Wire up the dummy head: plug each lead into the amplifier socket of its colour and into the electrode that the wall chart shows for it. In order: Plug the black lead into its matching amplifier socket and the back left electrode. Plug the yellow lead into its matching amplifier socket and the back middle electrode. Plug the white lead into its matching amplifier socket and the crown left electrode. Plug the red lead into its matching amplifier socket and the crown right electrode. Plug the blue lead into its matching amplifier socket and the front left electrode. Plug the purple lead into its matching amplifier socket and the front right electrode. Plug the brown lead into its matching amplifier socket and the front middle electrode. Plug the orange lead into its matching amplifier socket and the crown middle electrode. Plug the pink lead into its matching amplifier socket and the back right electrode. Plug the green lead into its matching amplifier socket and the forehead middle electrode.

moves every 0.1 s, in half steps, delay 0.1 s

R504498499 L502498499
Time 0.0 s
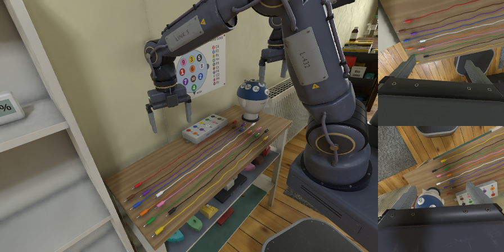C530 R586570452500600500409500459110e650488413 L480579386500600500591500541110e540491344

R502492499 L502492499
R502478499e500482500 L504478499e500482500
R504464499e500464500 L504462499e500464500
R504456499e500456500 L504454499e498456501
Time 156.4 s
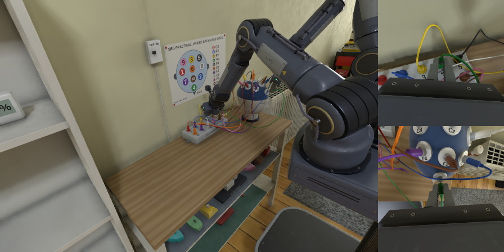C530 R601596486492590543558469575011e658485463 L516626494474574562592500539010e553519416

R485506514
R484506515
R488506511
hold
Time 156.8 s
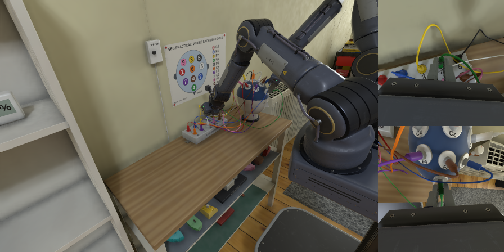C530 R600596487493590542558469575011e657486465 L516626494474574562592500539010e552520416

R496500502
R501498498
R503496497
hold
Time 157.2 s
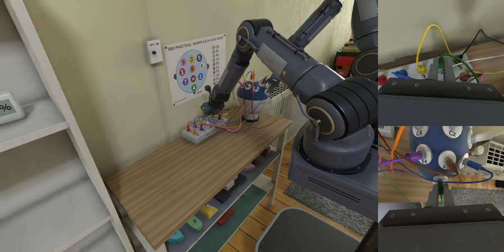C530 R600596487492590543558470575011e657486464 L516626494474574562592500539010e552520416

hold
L501488498499502502500
L501474498496502502500
L504454498490506502500
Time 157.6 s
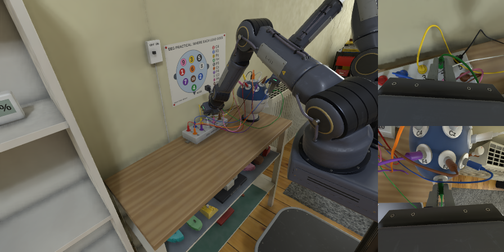C530 R600596487491590543558470575011e658486464 L516625494474575561592501538010e552519416

L508436497485510502500
L511424494478514504500
L514416491472518505500
L515416489469520505500
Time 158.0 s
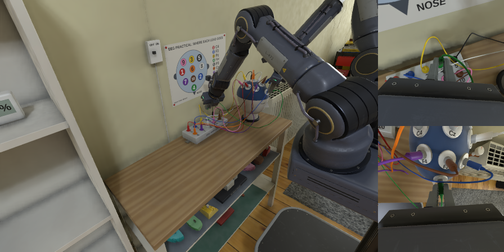C530 R600596487491590543558470575011e658486464 L518613494476581554595507531010e549510409

L516414488468522506500e482474469
L516424482469520508500e492480479
L514434475469520508500e501484487
L513450464468520506500
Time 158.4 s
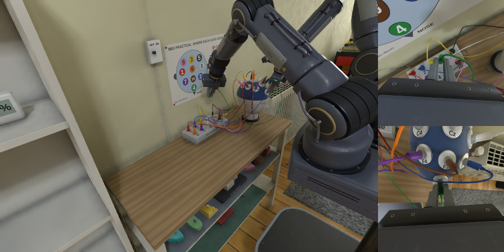C530 R600596487491590543558470575011e658485464 L521595491479590538598517514010e546503402

L512470450468520506500
L510492434468520506500
L506510423468520506500
L504526413468520506500
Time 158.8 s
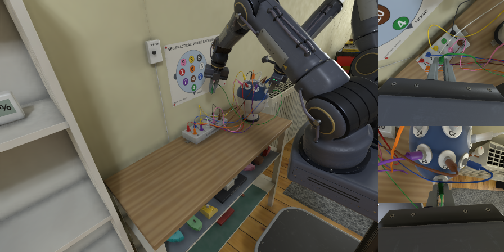C530 R600596487491590543558470575011e658485464 L523588481479596519597523494010e547499399

L504532410468520506500
L504536408468520506500
L504534408469520505500
L502536406468520506500
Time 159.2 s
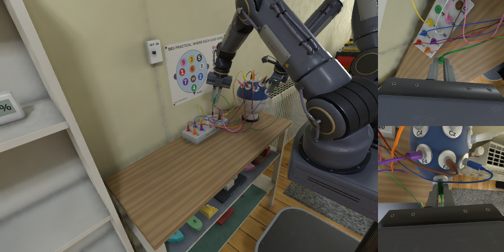C530 R600596487491590543558470575011e658485464 L524595462475597499593524473010e547496397

L502538406469520508500
L502538409469520508500
L501540413468520506500
L502546425468520506500
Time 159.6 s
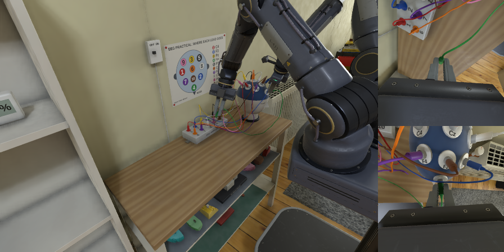C530 R600596487491590543558470575011e658485464 L524603443469593481587520454010e548495396

L501552438468520506500
L501560453468520506500
L502566467469520508500
L503572481472518508500
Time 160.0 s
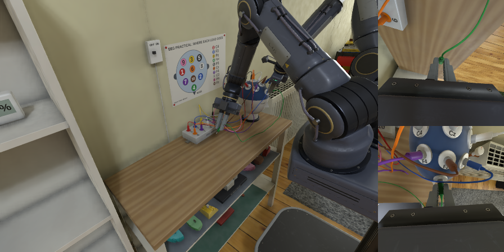C530 R600596487491590543558470575011e658485464 L524615429461585465578510438010e550502404

L502574491476516506500
L501572496483512504500
L500560497490508502500
L501542498
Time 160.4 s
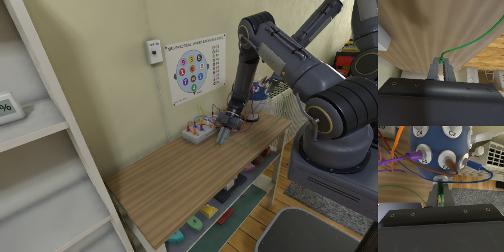C530 R600596487491590543558470575011e658485464 L525631427452575455569501428010e554518416

L501530498
L500518500500500500500
L500514500
L501512498
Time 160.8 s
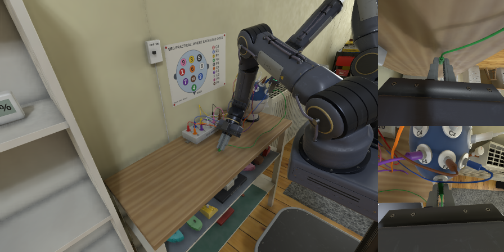C530 R600596487491590543558470575011e658485464 L525639427451574454568500427010e554525419

L500510497500500500510
L500506497500500500508
hold
hold
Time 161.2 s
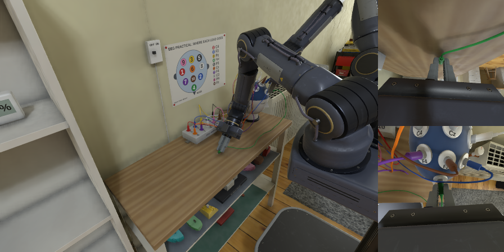C530 R600596487491590543558470575011e658485464 L525641427451574454568499427010e554527420

hold
hold
hold
L503496500
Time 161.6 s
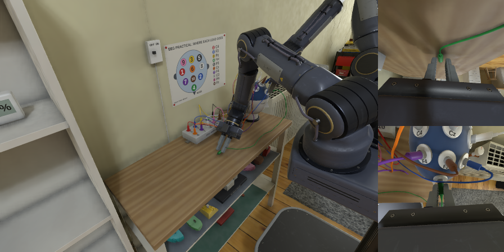C530 R600596487491590543558470575011e658485464 L525641427451574454568499427018e554527420

L507490504
L513484509500500503500
L515480513496500505500
L518478516493500508500
